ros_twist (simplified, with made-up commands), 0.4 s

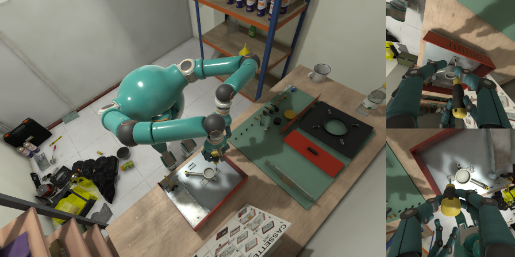R 540 28 196, -2 -1 -100, -28 -96 2, 22, tips 0 -21 144, 12 17 146, -12 20 146. L 473 101 166, 17 -31 -93, 90 44 2, 42, tips 0 15 146, 12 -15 147, -12 -74 146. Base. Camera 836 -186 972, -50 24 -83, 60 79 -13

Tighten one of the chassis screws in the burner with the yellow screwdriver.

right_twist: {linear: {x: -0.004, y: 0.000, z: 0.000}, angular: {x: -0.01, y: -0.03, z: -2.18}}
right_gripper: {position: 0.008}
right_thumb: {thumb_x: 0.000, thumb_y: 0.000, thumb_z: 0.000}
right_index: {index_x: 0.000, index_y: 0.000, index_z: 0.000}
right_middle: {middle_x: 0.000, middle_y: 0.000, middle_z: 0.000}
left_twist: {linear: {x: 0.000, y: 0.000, z: 0.000}, angular: {x: 0.00, y: 0.00, z: 0.00}}
left_gripper: {position: 0.043}
left_thumb: {thumb_x: 0.000, thumb_y: 0.000, thumb_z: 0.000}
left_index: {index_x: 0.000, index_y: 0.000, index_z: 0.000}
left_middle: {middle_x: 0.000, middle_y: 0.000, middle_z: 0.000}
cmd_vel: {linear: {x: 0.000, y: 0.000}, angular: {z: 0.000}}
